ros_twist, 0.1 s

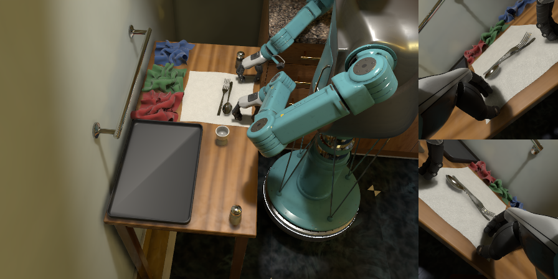R 376 -164 20, 0 0 -100, 100 8 0, 33, tips 15 23 124, 21 71 125, 4 71 125. L 362 36 20, 0 0 -100, -100 -9 0, 34, tips 15 -22 124, 21 -71 125, 4 -71 125. Base. Camera 343 957 1107, 10 -58 -81, -98 -18 0

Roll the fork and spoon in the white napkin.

right_twist: {linear: {x: 0.000, y: 0.000, z: 0.000}, angular: {x: 0.00, y: 0.00, z: 0.00}}
right_gripper: {position: 0.033}
right_thumb: {thumb_x: 0.000, thumb_y: 0.000, thumb_z: 0.000}
right_index: {index_x: 0.000, index_y: 0.000, index_z: 0.000}
right_middle: {middle_x: 0.000, middle_y: 0.000, middle_z: 0.000}
left_twist: {linear: {x: 0.000, y: 0.000, z: 0.000}, angular: {x: 0.00, y: 0.00, z: 0.00}}
left_gripper: {position: 0.034}
left_thumb: {thumb_x: 0.000, thumb_y: 0.000, thumb_z: 0.000}
left_index: {index_x: 0.000, index_y: 0.000, index_z: 0.000}
left_middle: {middle_x: 0.000, middle_y: 0.000, middle_z: 0.000}
cmd_vel: {linear: {x: 0.000, y: 0.000}, angular: {z: 0.00}}
